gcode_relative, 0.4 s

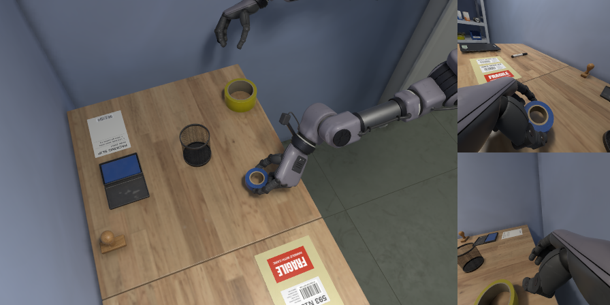R 403 -250 139, 36 57 -74, 86 -50 3, 33, tips 15 22 124, 23 71 125, 5 71 125, -13 71 122, -33 72 109. L 482 162 43, 60 -32 -74, -40 -91 7, 35, tips 14 -12 124, 24 -81 126, 5 -44 64, -12 -41 57, -27 -39 52. Camera 719 578 925, -18 -50 -85, -94 35 -1

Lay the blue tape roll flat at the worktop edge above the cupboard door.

T1 G91 G1 X0.0 Y0.0 Z0.0 A0.0 B0.0 C0.0 S33.7
T2 G91 G1 X-75.2 Y-3.6 Z-15.9 A0.1 B-0.1 C-4.5 S20.3
T2 M100 (middle) 0.0 -1.0 -0.6
T2 M100 (little) -0.3 -1.0 -1.1
